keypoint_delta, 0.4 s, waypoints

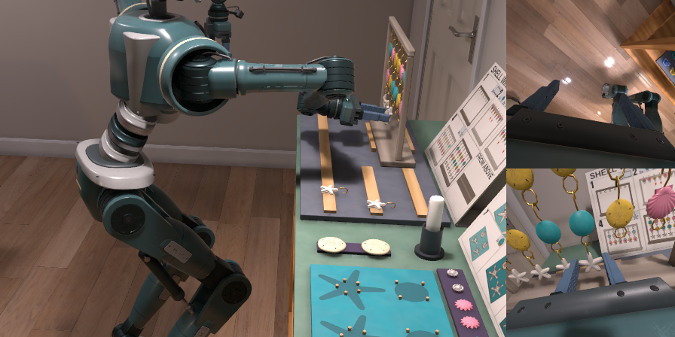R 373 621 1750, 99 14 -3, -4 1 -100, 43. L -103 592 2212, 0 100 0, 42 0 -91, 110. Base. Camera 722, 1 41 91, 100 -2 0

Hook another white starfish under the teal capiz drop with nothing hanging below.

R509500500499500492500500507 L500500500 B500500500
